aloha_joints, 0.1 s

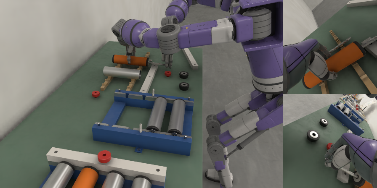R joints 127 44 -117 118 -77 34 148, 401 -41 835, 0 0 -100, -4 100 0, 5, tips 15 35 125, 24 55 126, 6 55 125, -10 41 59. L joints 107 9 -76 48 104 -68 -61, 609 -44 846, 1 0 -100, 3 100 0, 42, tips 15 -18 125, 22 -74 125, 3 -74 125, -13 -74 121. Torso joints 365. Base. Camera 303 1131 1345, 18 -84 -51, -98 -21 1
[1.860, 0.160, -1.334, 0.844, 1.809, -1.186, -1.064, 0.43, 0.015, -0.018, 0.125, 0.022, -0.074, 0.125, 0.003, -0.074, 0.125, -0.013, -0.074, 0.121, 2.219, 0.773, -2.037, 2.058, -1.342, 0.600, 2.589, 0.05, 0.015, 0.035, 0.125, 0.024, 0.055, 0.126, 0.006, 0.055, 0.125, -0.010, 0.041, 0.059, 0.365, 0.000, 0.000, 0.000]

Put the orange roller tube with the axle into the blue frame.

[1.859, 0.161, -1.333, 0.844, 1.810, -1.185, -1.065, 0.28, 0.014, -0.042, 0.119, 0.021, -0.062, 0.123, 0.004, -0.068, 0.123, -0.012, -0.071, 0.120, 2.220, 0.768, -2.018, 2.034, -1.310, 0.621, 2.562, 0.00, 0.017, 0.051, 0.119, 0.022, 0.045, 0.123, 0.006, 0.049, 0.122, -0.010, 0.041, 0.057, 0.365, 0.000, 0.000, 0.000]
